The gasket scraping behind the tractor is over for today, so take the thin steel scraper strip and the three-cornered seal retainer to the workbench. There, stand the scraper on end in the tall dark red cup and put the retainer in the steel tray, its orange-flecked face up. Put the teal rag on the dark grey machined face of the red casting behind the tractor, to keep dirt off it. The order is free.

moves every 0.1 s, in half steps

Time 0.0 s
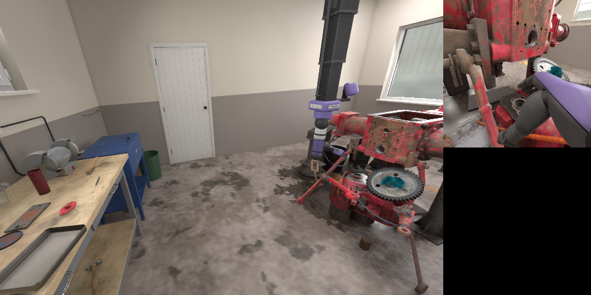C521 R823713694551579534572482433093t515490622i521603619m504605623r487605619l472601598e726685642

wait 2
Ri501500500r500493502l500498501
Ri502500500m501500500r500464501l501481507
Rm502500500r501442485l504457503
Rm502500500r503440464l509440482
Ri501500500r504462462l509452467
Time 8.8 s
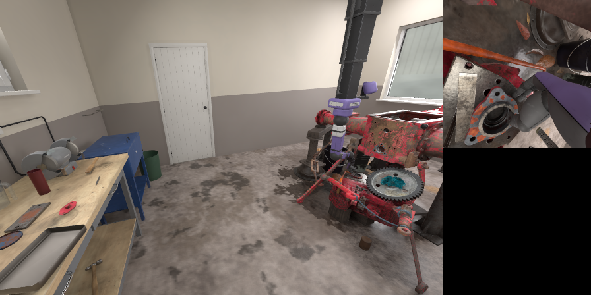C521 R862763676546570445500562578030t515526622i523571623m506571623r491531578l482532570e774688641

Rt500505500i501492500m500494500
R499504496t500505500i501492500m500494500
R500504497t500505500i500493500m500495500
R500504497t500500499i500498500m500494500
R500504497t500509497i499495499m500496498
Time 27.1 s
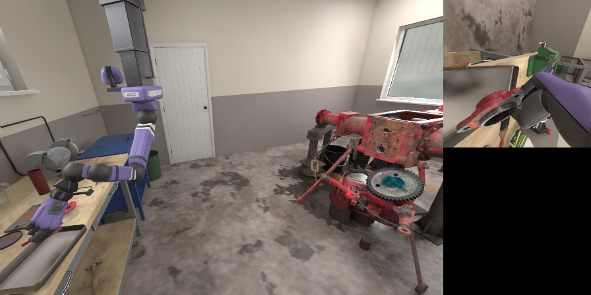C521 R334615362426563478548528417006t519537620i521559622m502557621r492529564l483531556e377609453

B508505511
R502498499 B505503506
hold
hold
hold
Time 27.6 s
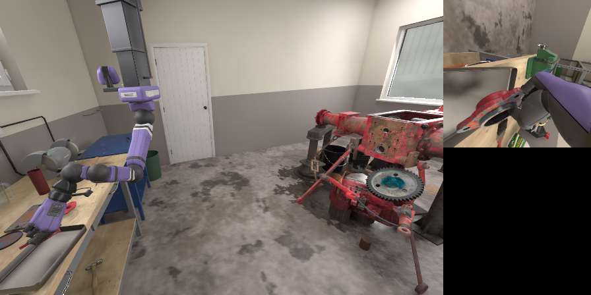C521 R335615360426563477550528418006t519537620i521559622m502557621r492529564l483531556e376609452

hold
hold
R497502497504500505500
R492510494509498511500
R487518490514496517500
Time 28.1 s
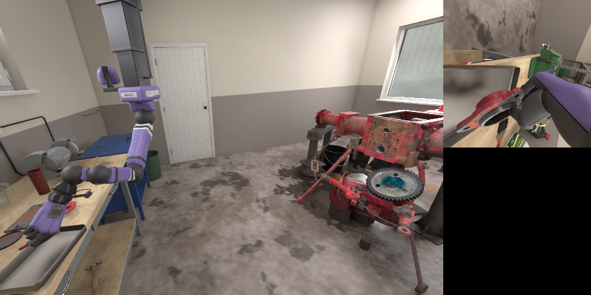C521 R335616360424561478549531419006t519537620i521559622m502557621r492529564l483531556e376609452

R482524489517494523500
R484528487518494524500
R485530489517494523500
R489528491514494517500
R490528495510496512500
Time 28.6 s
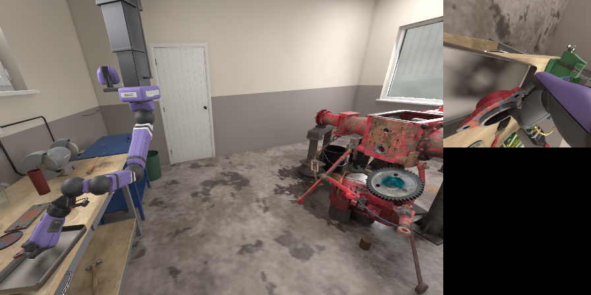C521 R330625357414547481545552427006t519537620i521559622m502557621r492529564l483531556e377608452

R495526497506498508500
R497526497
R500526497
R500522500
R500512500501498502500
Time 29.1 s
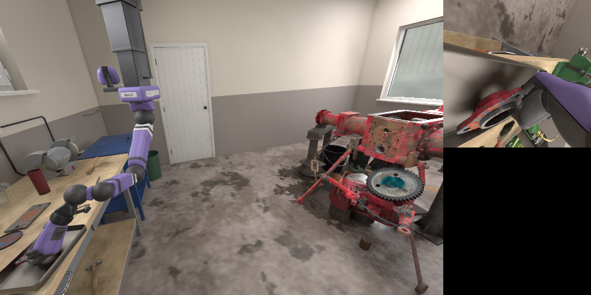C521 R329632357413546481544554428006t518537620i521559622m502558621r492529564l483531556e376611454

hold
hold
hold
R499500498500500500500t496519492i500489497m502489495r500500499
Rt500501500i500499500m500499500r500500499l501500500
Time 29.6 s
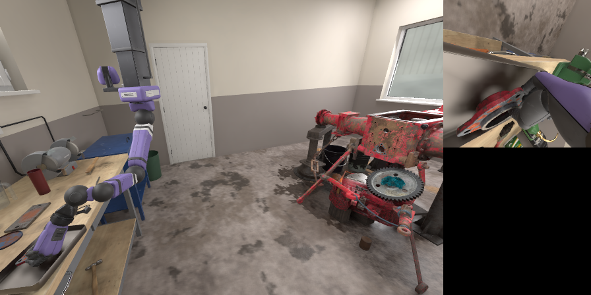C521 R329632356413545481544554428008t519536621i522560622m502559621r492529564l483531556e376611455

R500500500t500499500i500501500m500501500r499500500l499500500
Rt499498499i499502500m500503500r499500500l499500500
Rt498497499i499504500m499504500r500500499l500500501
Rt497491500i500510500m500509500r500500503l501500502
Rt497483501i501513499m502518501l501500507
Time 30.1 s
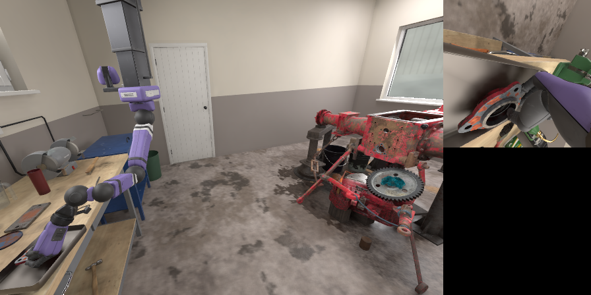C521 R329632356413545481544555429026t518529620i522572623m501567622r492529566l483531557e376611455

Rt497487501i502514498m503514501r500501509l500500510
Rt498492501i502510498m503507501l500500505
Ri501502500m503500500r500501505l500501507
Ri500496501r499501503l500501506
R500500497m501500500r499501503l500501502
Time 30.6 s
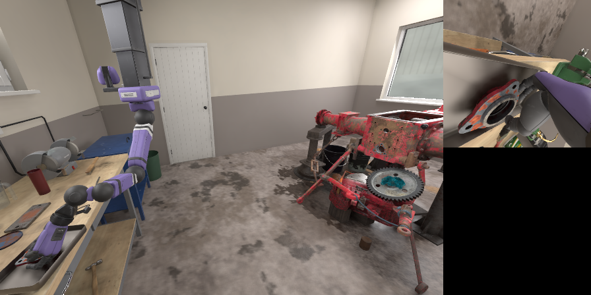C521 R329632356413545481544555429045t515518622i523579622m506577623r492530576l482531568e376611455

R500500497i500497501r500501503l500501502
R502498496l500501502
R502500496
R502500496l500500502
R502500496
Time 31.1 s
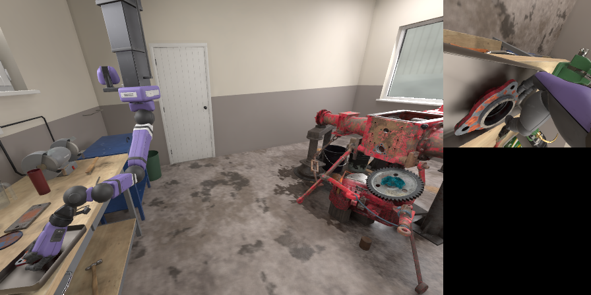C521 R330632355413545481544555429045t515518622i523577623m506577623r492531578l482532570e376611454

R502500496
hold
hold
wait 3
R500498503
hold
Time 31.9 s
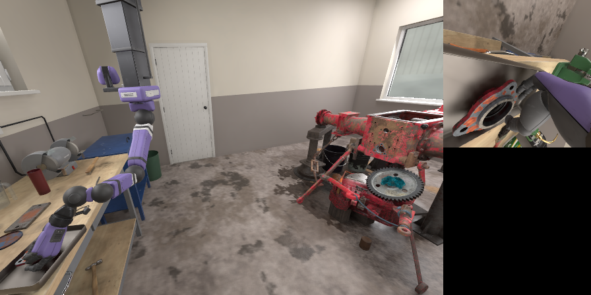C521 R330632355413545481544555429045t515518622i523577623m506577623r492531578l482532570e377610454

hold
hold
R500484497
R502468496
R505454493497500500500
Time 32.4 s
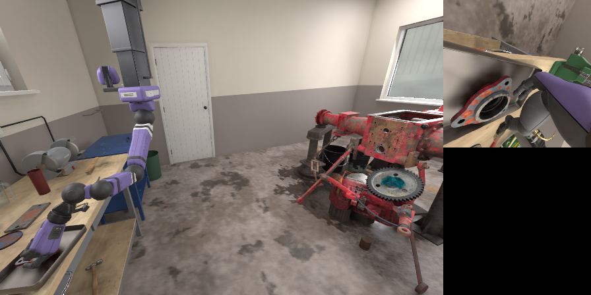C521 R330627355413545481544554429045t515518622i523577623m506577623r492531578l482532570e377609452

R506450498497500500500
R511442504493496501500
R515440508488494502500
R513454512490494501500
R509468508493496501500
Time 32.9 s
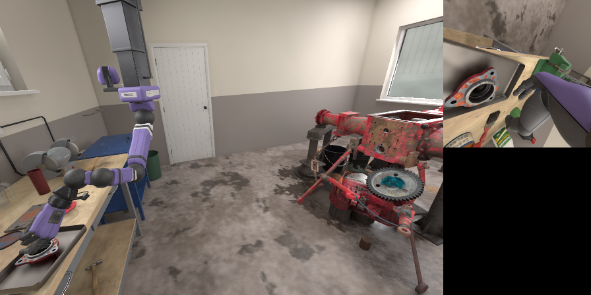C521 R333613356414543474547549426045t515518622i523577623m506577623r492531578l482532570e379607451

R503482503
R501494502
hold
hold
hold
B498499497
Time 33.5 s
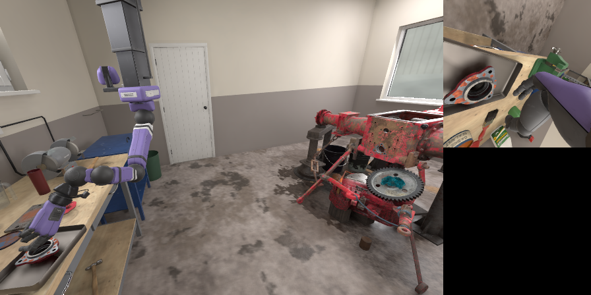C521 R333612356414543473547548426045t515518622i523577623m506577623r492531578l482532570e379607451

B494497493
B490494487
B487492482
B483490477
B478487472
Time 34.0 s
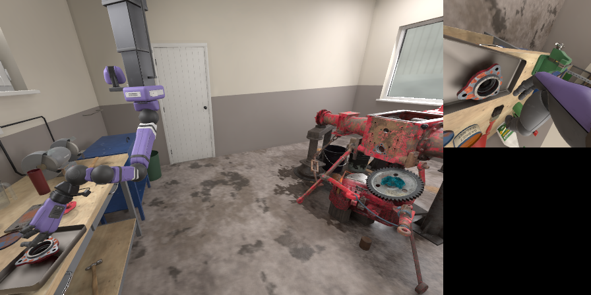C521 R330612361412543479542548423045t515518622i523577623m506577623r492531578l482532570e381607452

B474483467
B471480463
B468477459
B465474455
B462470450
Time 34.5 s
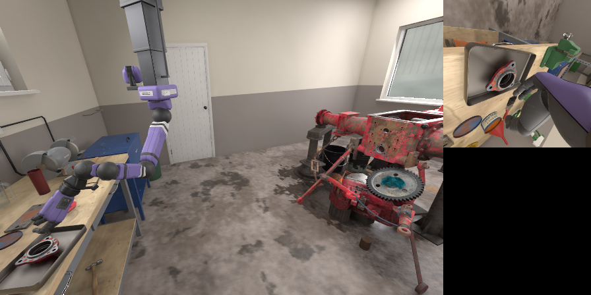C521 R326612377410543492530548418045t515518622i523577623m506577623r492531578l482532570e390607458

B460465447
B458460444
B457456441
B457452438
B457448436
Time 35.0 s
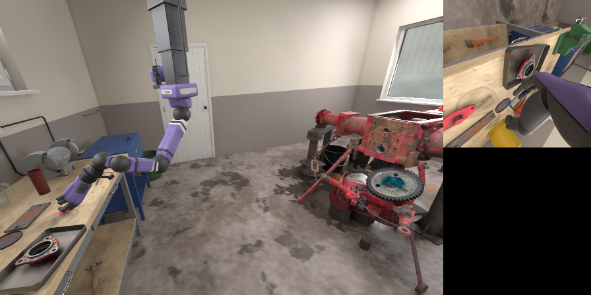C521 R326612407410543512511548413045t515518622i523577623m506577623r492531578l482532570e405607471

B458444435
B460440434
B462437432
B465435432
B468433432
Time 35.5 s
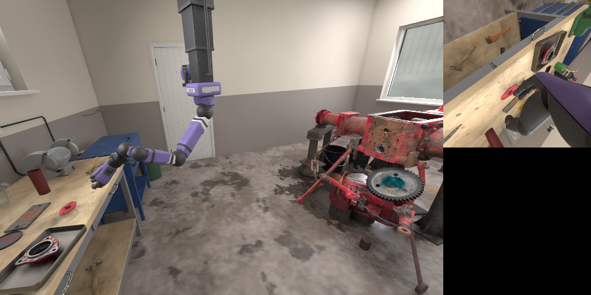C521 R334612449416543534489548413045t515518622i523577623m506577623r492531578l482532570e427607490

B472431432
B476431432
B480432434
B484433436
R500500500 B488435438
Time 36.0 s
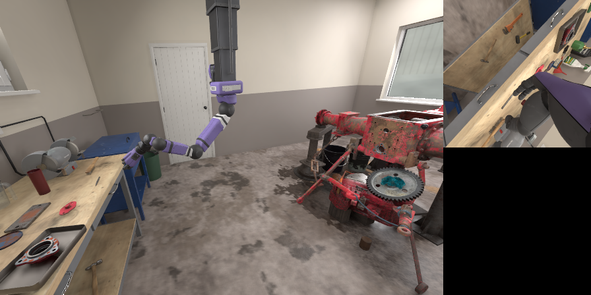C521 R350612497427543554468548418045t515518622i523577623m506577623r492531578l482532570e451607513

B491438439
B494441442
B498445445
B500449449
B502454453
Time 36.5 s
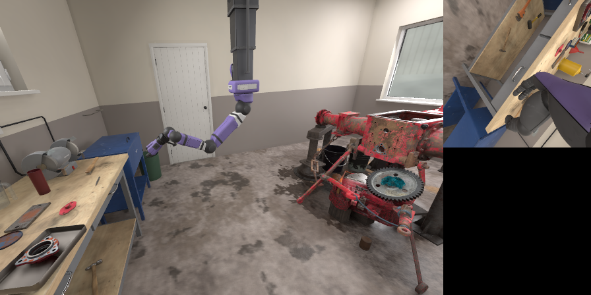C521 R370612540440543568452548427045t515518622i523577623m506577623r492531578l482532570e472607535

B503459457
B504463460
B505468465
B505473470
B504478474
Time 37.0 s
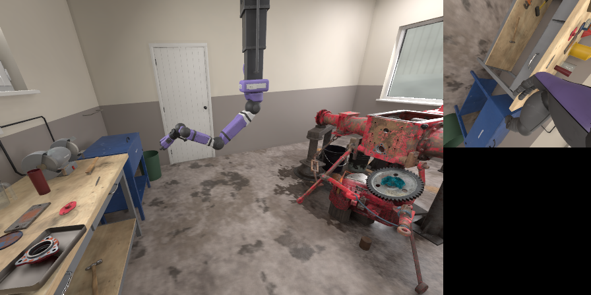C521 R384612567450543575442548434045t515518622i523577623m506577623r492531578l482532570e487607549

B504483479
B503487485
B502491490
hold
B501498497
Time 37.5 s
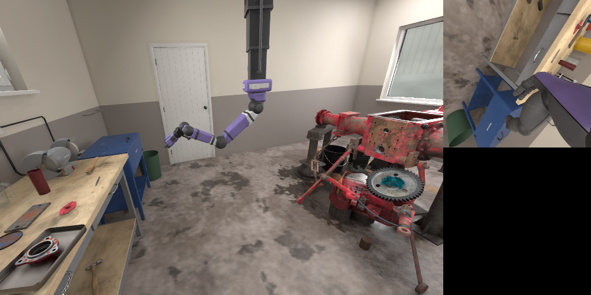C521 R389612576453543577440548437045t515518622i523577623m506577623r492531578l482532570e492607555

B501495495
B502491489
B504486484
B506481479
B508476474
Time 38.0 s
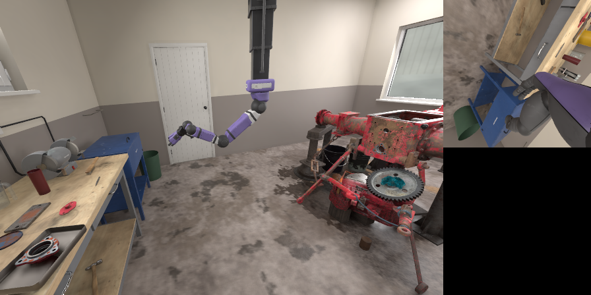C521 R396612587457543580436548440045t515518622i523577623m506577623r492531578l482532570e497607559

B509472469
B511468465
B514464461
B516460456
B519456452
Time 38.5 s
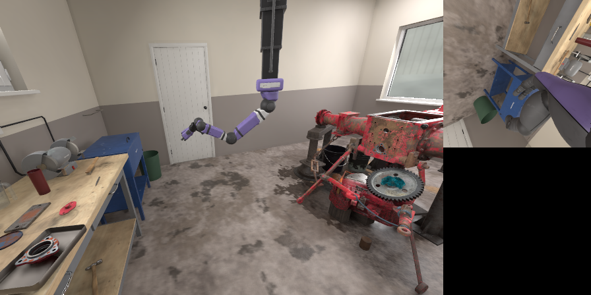C521 R419612618469543585428548450045t515518622i523577623m506577623r492531578l482532570e513607574

B523453449
B527450446
B531448443
B535446441
B539445438
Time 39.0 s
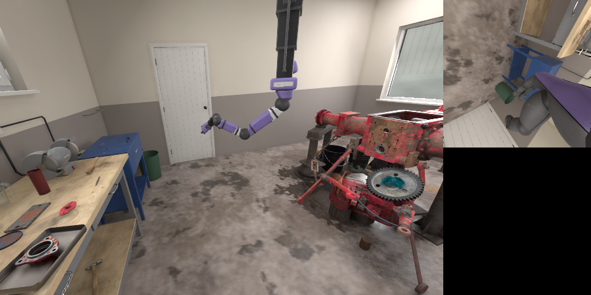C521 R461612661488543590419548466045t515518622i523577623m506577623r492531578l482532570e543607598

B543445436
B546446435
B550447434
B554449434
B557451434
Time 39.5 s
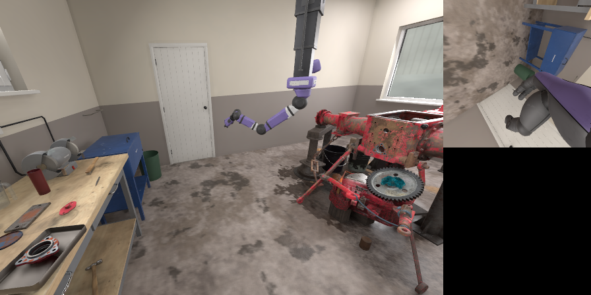C521 R521612709510543590413548487045t515518622i523577623m506577623r492531578l482532570e584607626

B559454433
B560457434
B560461435
B561466437
B560471438
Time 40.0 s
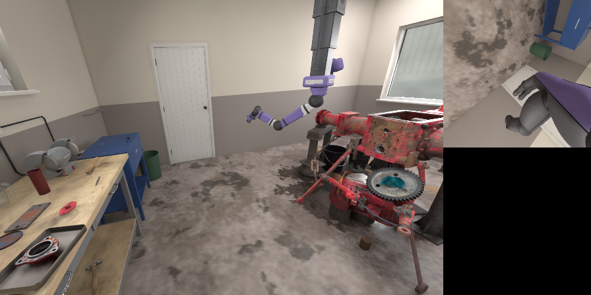C521 R588612749532543585413548508045t515518622i523577623m506577623r492531578l482532570e630607652

B558474440
B556478443
B553482446
B550485449
B546489453
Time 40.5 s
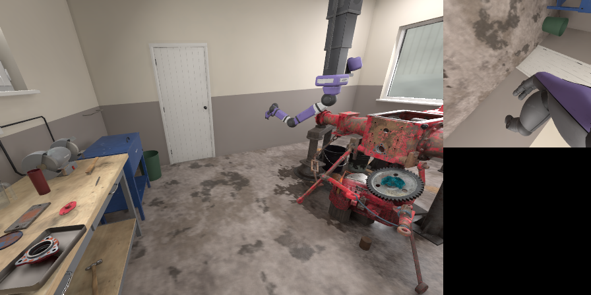C521 R648612776548543576416548526045t515518622i523577623m506577623r492531578l482532570e671607673

B542492457
B538493460
B533495464
B528497469
B524498474
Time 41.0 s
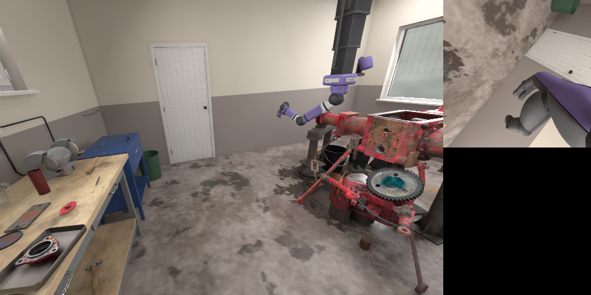C521 R688612790558543569421548537045t515518622i523577623m506577623r492531578l482532570e698607685

B519499479
B515500484
B510500489
B505499495
hold
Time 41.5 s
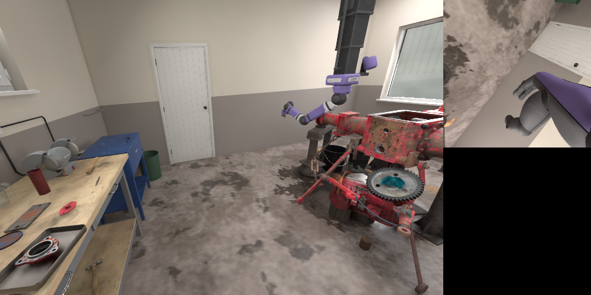C521 R701612793561543567422548541045t515518622i523577623m506577623r492531578l482532570e708607689

hold
hold
hold
hold
hold
hold
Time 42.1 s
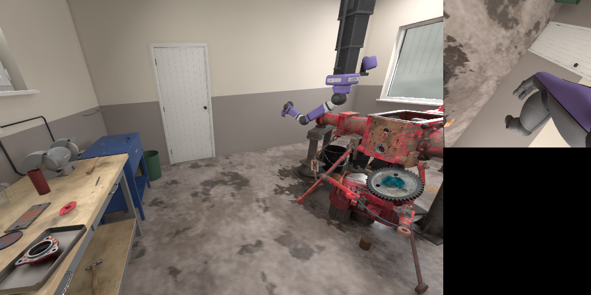C521 R700612793561543567422548541045t515518622i523577623m506577623r492531578l482532570e708607689

R500508500e500508500
R500520500e500520500
R500534500e500534500
R500546500e502544499
R500556500e503552495
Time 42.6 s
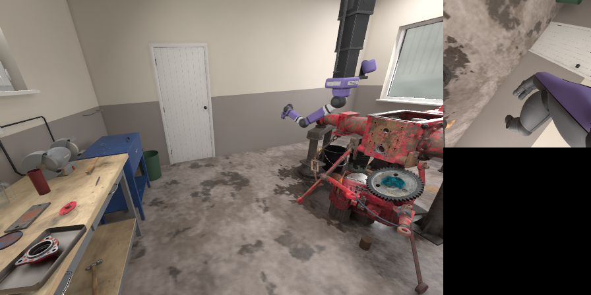C521 R700620793561543566422548541045t515518622i523577623m506577623r492531578l482532570e708614689

R502550499e503548497
R500542500e500542500
R498538501e498540501
R500542500e500542500
R500542500e500542500
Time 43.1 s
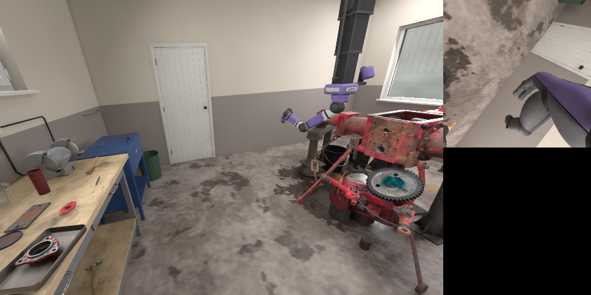C521 R700633793561543566422548541045t515518622i523577623m506577623r492531578l482532570e708626688

R500540500e500542500
R500540500e500542500
R500542500e500542500
R500538500e498540501
R500528500e495534507
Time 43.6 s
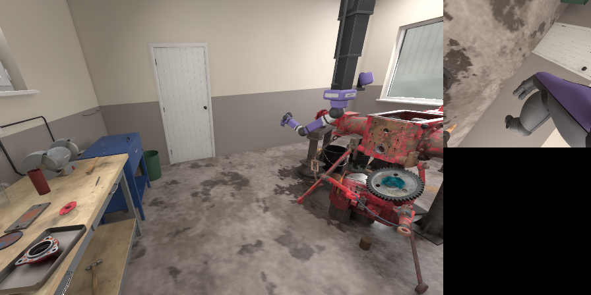C521 R700643793561543567422548541045t515518622i523577623m506577623r492531578l482532570e708637688

R498514501
hold
R500500500
hold
hold
hold
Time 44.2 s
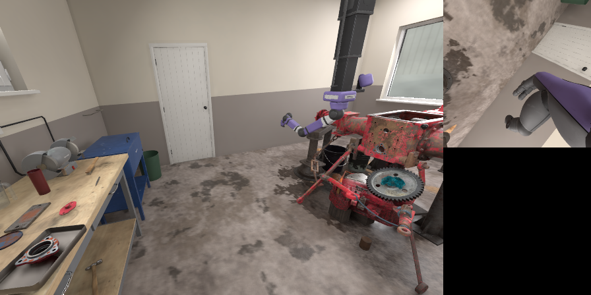C521 R700644793561543567422548541045t515518622i523577623m506577623r492531578l482532570e708639689

Rt508504501i501506499m500502500
Rt534522497i502524496m500512501r499503509l500501502
Rt550542484i502543487m500544496r495531534l495511518
Rt543559467i502552473m499561483r492580534l484545532
Rt512564457m498552477r493594510l483575516
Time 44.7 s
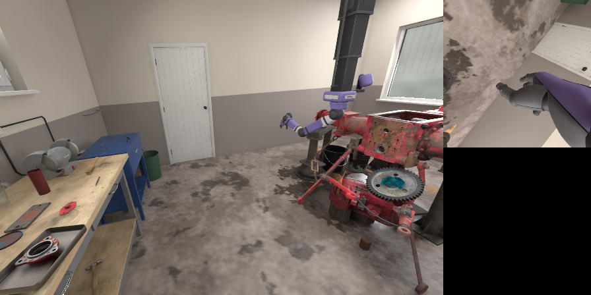C521 R700644793561543567422548541047t571567600i526628605m505629615r485583619l477559599e708639689

Rt487549465m499530478r496577481l484570496
Rt489523482l488545479
Rt491507497i500499501m500502498r500512490
Rt495496507i501491509m500477517r500491508l499503497
Rt490487515i502484514m500422521r503445523l502476516
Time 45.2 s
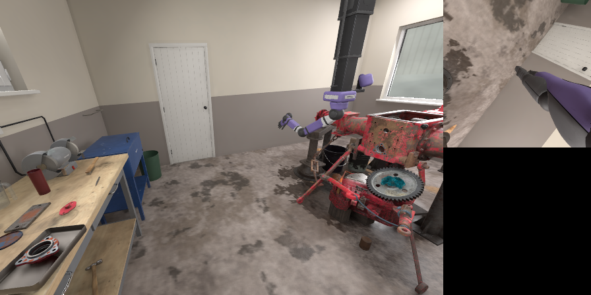C521 R700644793561543567422548541018t556600580i527632601m505634612r483631603l461617585e708639689

Rt482481517i503481514m501395489r507403499l512435515
Rt480482512m501412461r508407465l518419488
Rt484489506i501490505r506444450l516437465
Rt491497499i499493504m500488479l511472467
Rt498497501i499495503m500497491l505495487
